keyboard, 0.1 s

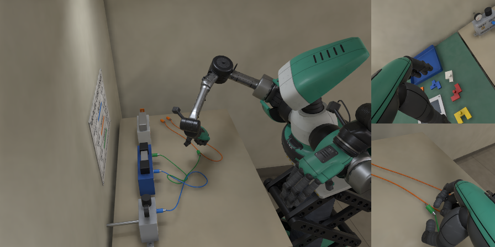R 5 849 1149, -31 92 25, 73 7 67, 13, tips 18 27 106, 18 67 108, 7 44 74, -10 40 66, -22 39 60. L 273 561 558, 0 100 0, 97 0 23, 96, tips 15 12 123, 21 -106 124, 4 -106 125, -13 -107 122, -28 -104 102. Base. Camera 939, -2 54 84, 100 3 0

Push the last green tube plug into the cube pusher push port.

R> d6 f8 w2 e4 x1
